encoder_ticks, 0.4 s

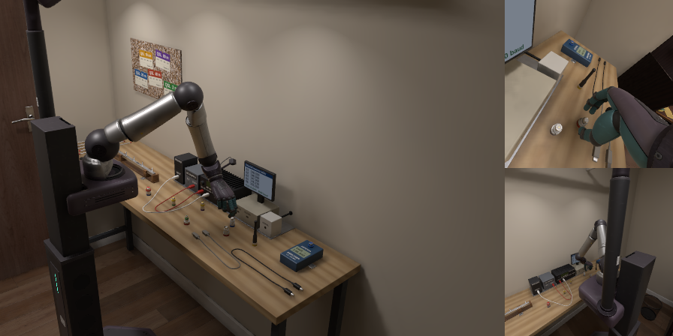R joints 37 59 32 106 88 -63 -23, 473 -196 90, 6 -4 -100, -13 -99 3, 34, tips 15 23 124, 24 71 125, 7 72 125, -10 40 66, -21 39 60. Torso joints 843. Base. Camera -537 -1418 969, 62 67 -40, 74 -67 4
2465,2723,2413,3253,3049,1330,1788,34,15,23,124,24,71,125,7,72,125,-10,40,66,-21,39,60,843,0,0,2048

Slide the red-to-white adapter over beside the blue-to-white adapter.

2505,2714,2401,3310,3006,1349,1879,34,15,22,125,24,71,125,7,71,125,-11,40,66,-21,39,60,845,0,0,2048
